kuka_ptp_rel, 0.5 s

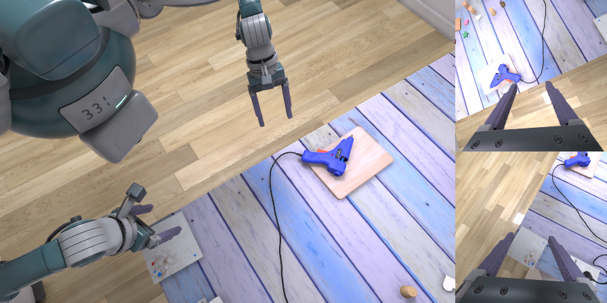R joints 48 47 -59 120 -102 78 -31, 277 -72 219, -3 45 -89, 100 7 0, 75. L joints 26 92 -44 130 -115 53 6, 316 301 234, 42 -9 -90, -60 -77 -20, 62. Torso joints 643. Camera 503 -78 865, -31 32 -90, 76 65 -3

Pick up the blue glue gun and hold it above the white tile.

R: PTP_REL {A1 -12.00, A2 3.19, A3 -8.01, A4 3.06, A5 -12.96, A6 -10.47, A7 -12.22}
L: PTP_REL {A1 -4.25, A2 -15.06, A3 -2.24, A4 -16.91, A5 -17.85, A6 -3.39, A7 26.06}
